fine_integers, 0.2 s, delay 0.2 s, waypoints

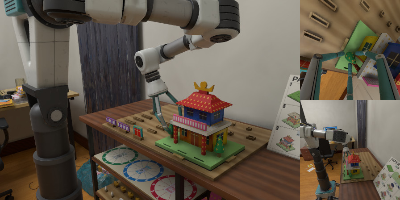R 435 -96 68, 13 -32 -94, -3 -95 32, 43, tips 0 -28 200, 24 14 200, -24 14 200. Base. Camera -213 -733 432, 63 74 -26, 76 -65 -4
43477,-9585,6826,28071,-108,1836,4273,0,-2757,19976,2446,1354,19982,-2416,1370,19985,0,0,0

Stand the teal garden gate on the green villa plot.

39950,-4267,12271,27373,9706,1460,3097,0,-2157,19976,1909,1048,19981,-1916,1072,19985,7,-67,-1
